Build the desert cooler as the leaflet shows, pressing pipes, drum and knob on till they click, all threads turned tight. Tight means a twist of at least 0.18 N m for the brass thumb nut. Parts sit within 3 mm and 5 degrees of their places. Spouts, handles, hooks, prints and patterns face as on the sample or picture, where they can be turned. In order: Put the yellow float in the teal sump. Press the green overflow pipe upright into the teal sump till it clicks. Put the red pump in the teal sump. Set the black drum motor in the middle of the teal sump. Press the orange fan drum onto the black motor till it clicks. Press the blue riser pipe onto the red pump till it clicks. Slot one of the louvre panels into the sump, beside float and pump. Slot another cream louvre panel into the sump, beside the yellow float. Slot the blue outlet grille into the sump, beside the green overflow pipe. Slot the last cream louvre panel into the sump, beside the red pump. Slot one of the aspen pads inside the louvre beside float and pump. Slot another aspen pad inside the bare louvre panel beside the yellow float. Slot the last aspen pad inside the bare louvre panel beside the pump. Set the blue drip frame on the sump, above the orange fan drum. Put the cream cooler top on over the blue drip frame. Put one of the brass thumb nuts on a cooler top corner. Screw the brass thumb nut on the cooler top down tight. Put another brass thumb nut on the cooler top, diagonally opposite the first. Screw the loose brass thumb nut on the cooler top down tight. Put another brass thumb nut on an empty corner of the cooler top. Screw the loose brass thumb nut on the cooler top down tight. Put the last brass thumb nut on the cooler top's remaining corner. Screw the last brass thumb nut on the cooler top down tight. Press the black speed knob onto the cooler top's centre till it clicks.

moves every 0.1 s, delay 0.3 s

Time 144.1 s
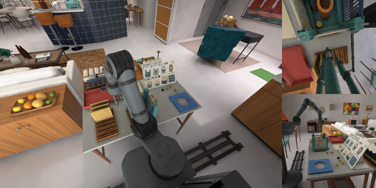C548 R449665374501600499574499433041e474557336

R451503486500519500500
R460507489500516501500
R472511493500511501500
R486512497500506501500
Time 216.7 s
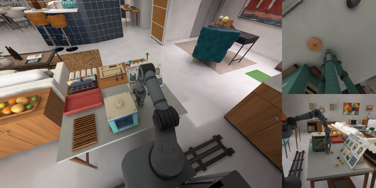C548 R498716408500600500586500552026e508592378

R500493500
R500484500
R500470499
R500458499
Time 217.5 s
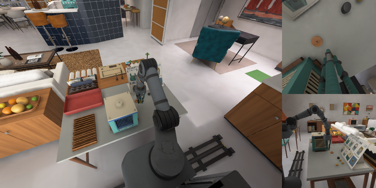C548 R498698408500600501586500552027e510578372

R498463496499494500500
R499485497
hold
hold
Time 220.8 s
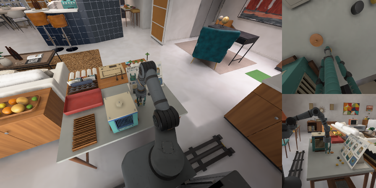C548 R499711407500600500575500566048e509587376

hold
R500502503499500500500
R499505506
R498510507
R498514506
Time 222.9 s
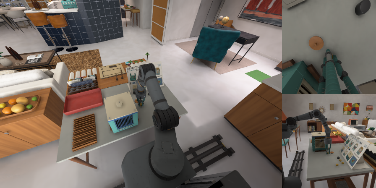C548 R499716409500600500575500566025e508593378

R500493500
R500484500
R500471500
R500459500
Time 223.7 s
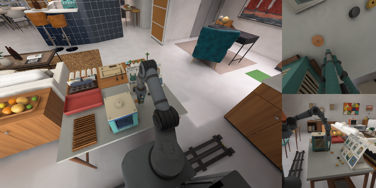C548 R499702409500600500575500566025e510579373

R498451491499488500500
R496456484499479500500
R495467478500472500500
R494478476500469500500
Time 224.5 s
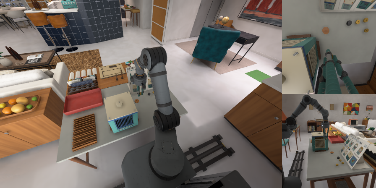C548 R496665399499600501537500593025e514557353

R494491475500468500500
R494490476500468500500
R495490476500468500500
R495491476499468500500
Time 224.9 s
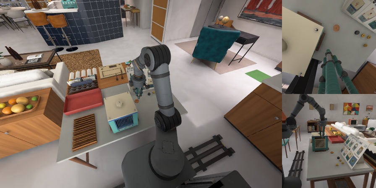C548 R494661388500600500489500599025e515552344

R495491476499468500500
R494491476499468500500
R494490475500468500500
R494490475500468500500
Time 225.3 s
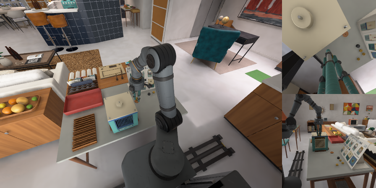C548 R492657378500600500443500582025e518548336

R495491476499468500500
R495491476499468500500
R495491476499469500500
R494491477500470500500
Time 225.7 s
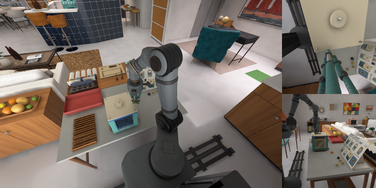C548 R489653367500600501411500545025e520545328

R495495480500474500500
R496499484499479500500
R498505491499488500500
R499508497
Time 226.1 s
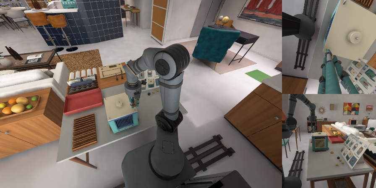C548 R487649357500600501400500500025e523544321

R500506499499499501500
hold
hold
hold
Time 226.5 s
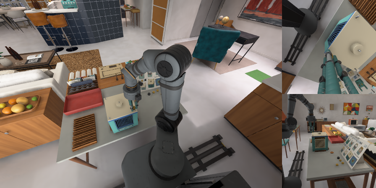C548 R486651353500600500401500485025e523544321

hold
R502504504
R504508507501500499500
R504510509
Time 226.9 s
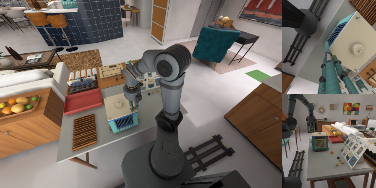C548 R486651353499600499401499485025e523544321

R503509508
R502508505
R501506502
R500506500
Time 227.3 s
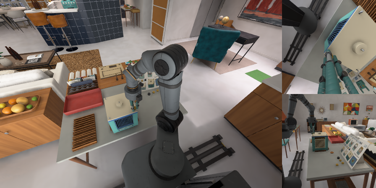C548 R488655356500600500401500485025e521545324

R500505499
hold
hold
R500503500
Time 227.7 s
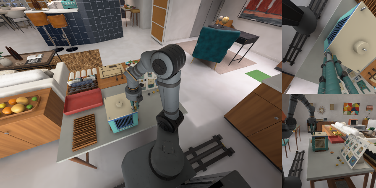C548 R487657357500600501401500485025e520545326

R500501499
R499501499
R499501498
R500501498
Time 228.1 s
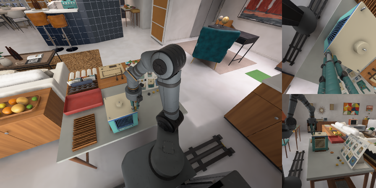C548 R488656357500600500401500485025e521545325

R501500499
R502500500
R502500501
R501500502
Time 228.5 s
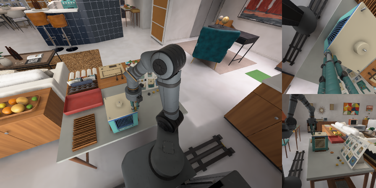C548 R488657357500600500401500484025e521545325

R500500502
R499500501
R499500500
R499500499
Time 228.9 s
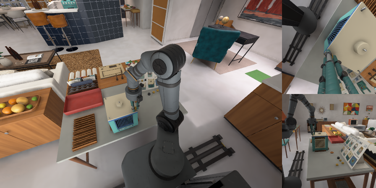C548 R488657357500600500401500485025e520545326

R500500498
R501500499
R501501500
R501502501
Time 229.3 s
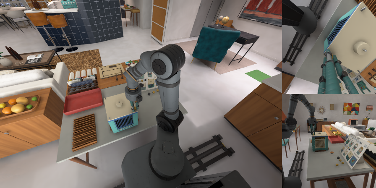C548 R487657357500600500401500485025e520545325

R501503500
R500502500
hold
hold
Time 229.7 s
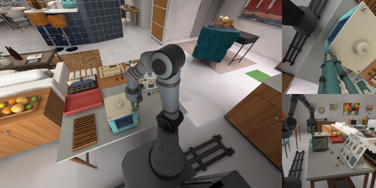C548 R488658357500600500401500485025e520545326

R500503500
R501506500500504500500
R501504500500523500500
R501502500500543500500
R501502500499552500500
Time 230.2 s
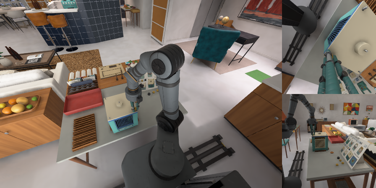C548 R487659357500600500401500485025e519546326

R501502500499554500500
R501502500500555500500
R501502500499554500500
R501502501499554500500
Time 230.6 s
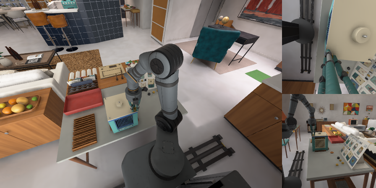C548 R488659357500600500411500546025e518545326

R501502501500554499500e499500501
R501502501499554499500
R501502501499554500500
R501502501500555500500
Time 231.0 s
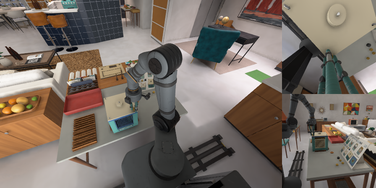C548 R488659357500600500472500596025e517545326

R501502501500555500500
R501502501500554500500
R501502501500554500500
R501502501499554500500
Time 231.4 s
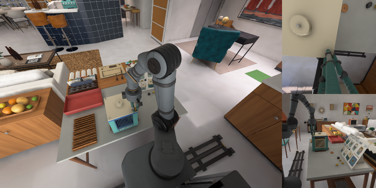C548 R488659357500600500551500586025e516544325

R501502501499554500500
R502502501500555500500
R502502501500555500500
R502502501499555500500
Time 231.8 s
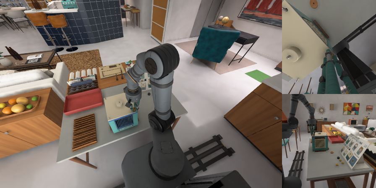C548 R487659357500600500597500522025e514544324

R502502501499554500500
R502502501499554500500
R502502501499554499500
R502502501499554499500
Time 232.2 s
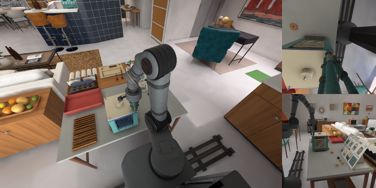C548 R488659357500600500583500444025e511544322

R502502501500554500500
R502502501500555500500
R502502501499555499500
R501502501499554499500
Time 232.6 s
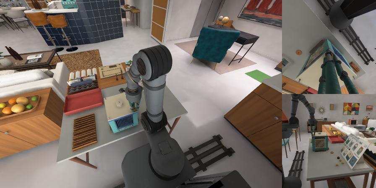C548 R488659357500600500517500401025e507543320

R501502501500554500500
R501501501500554500500
R501501501499550500500
R501501501500531500500
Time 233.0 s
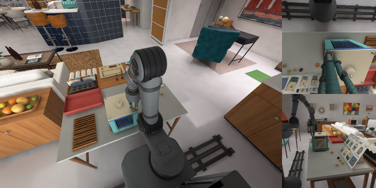C548 R488659357500600500439500420025e503543318

R501501501500512500500
hold
hold
R501501501500477500511
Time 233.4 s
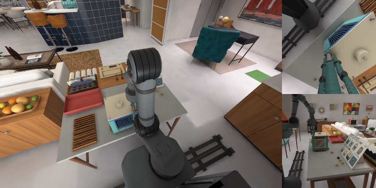C548 R488659357500600500406500467025e501544317

R501501501500453500500
R501501500500445500500
R500501500500445500500
R499500500500445500500
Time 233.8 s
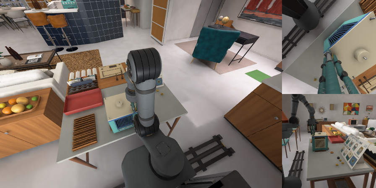C548 R488659357500600500416500446029e502544318

R500500500500445500500
R500500500500445501500
R500500500500446501500
R500500500500445500500
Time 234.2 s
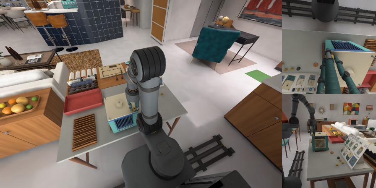C548 R488660357501600500484500401036e505544320

R500500500500445500500
R500500500500446501500
R500500500500445501500
R500500500500445500500
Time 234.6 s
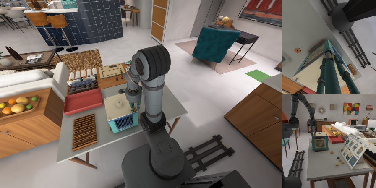C548 R488660357501600500562500422036e508544321

R500500500500445500500
R500500500499445500500
R500500500499445500500
R500500500500445501500
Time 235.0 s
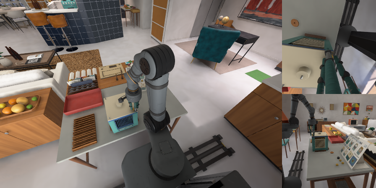C548 R488660357500600500600500494036e512544323

R501500499500445501500
R501500500500445500500
R500500500500446500500
R499500500500446500500
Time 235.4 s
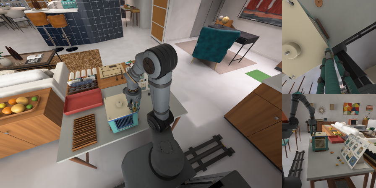C548 R488660357500600500571500570036e515544324

R500500500500445500500
R500500500500444500500
R500500500500445501500
R500500500500445500500
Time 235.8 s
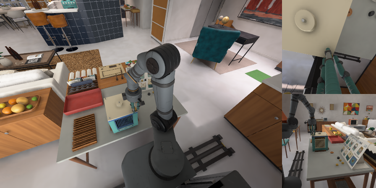C548 R488660357500600500497500600036e516545325

R500500500500445500500
R500500500500445500500
R501500500500445500500
R500500500500445500500
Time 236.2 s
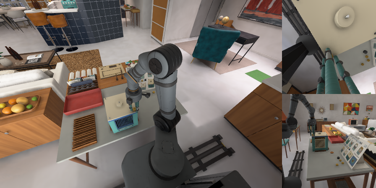C548 R488660357500600500423500564036e518545326

R500500500500449500500
R500500500500468500500
hold
hold
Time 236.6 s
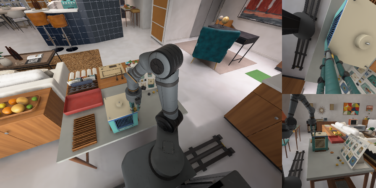C548 R488660357500600500401500487036e519546327

hold
R500500501500523500464
R500500500500546500500
R500500500500555500500
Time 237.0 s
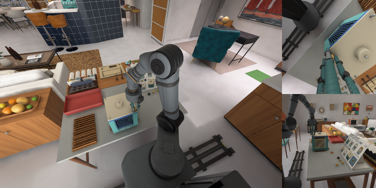C548 R488660357500600500405500469036e519546327

R500500500500555500500
R502500500499555500500
R501500500499556500500
R501500500500555499500
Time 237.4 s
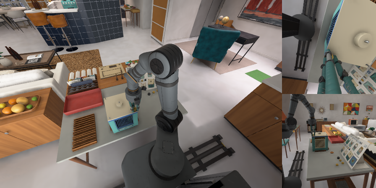C548 R488660357500600500406500533026e518545326

R501500500500555499500
R501500500499556500500
R501500500499555500500
R501500500500555499500
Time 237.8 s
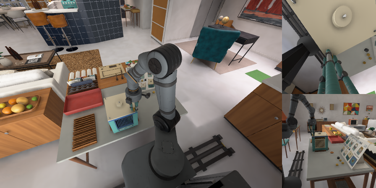C548 R488660357500600500461500592025e517545325

R501500500500555500500
R501500500499555500500
R501500501499555500500
R501500501499555500500e497500499
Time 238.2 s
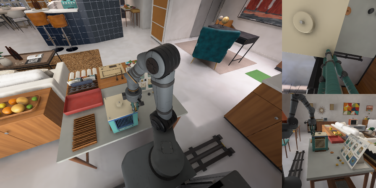C548 R488660357500600500542500591025e515544324

R501500501499555500500
R501500501500555500500
R501500501500554499500
R501500501499555499500
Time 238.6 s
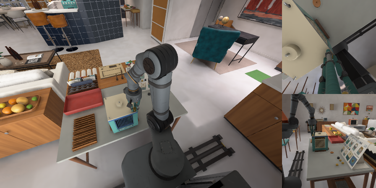C548 R488660357500600500596500529025e513544323

R501500501500555500500
R501500501500555500500
R501500501500555500500
R501500502500555500500
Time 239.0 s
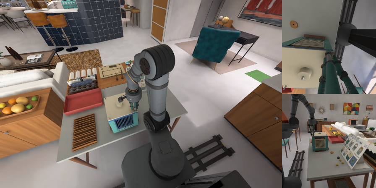C548 R488660357500600500586500449025e510544321

R501500502499555500500
R501500502500555500500e494500498
R501500501500554499500
R502500501500554499500
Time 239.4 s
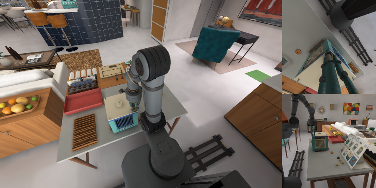C548 R488660357500600500519500402025e506543320

R502500501500555500500
R502500501499555500500
R502500501499550500500
R502500501499531499500
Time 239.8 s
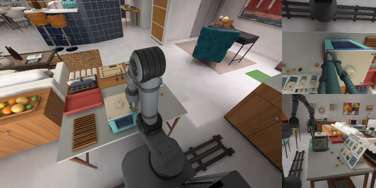C548 R488660357500600500440500420025e503543318

R502499501500511499500
hold
hold
R502499501500476500511
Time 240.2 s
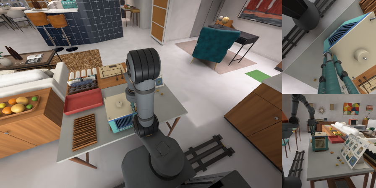C548 R488660357500600500406500467025e500544317

R502499501500453500500
R502500501500444500500
R500500501500443500500
R499500500501444500500
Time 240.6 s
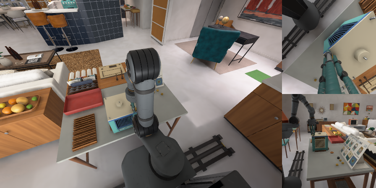C548 R488660357500600500415500447028e502544318

R499500500501445500500
R500500499500445500500
R500500500500445500500
R500500500500445501500
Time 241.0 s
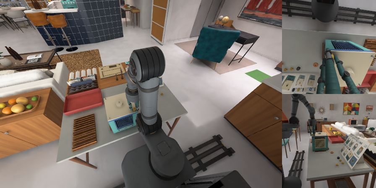C548 R488660357500600500484500401036e505544319

R500500500499446501500
R500500500500445500500
R500500500500445500500
R500500500500445500500
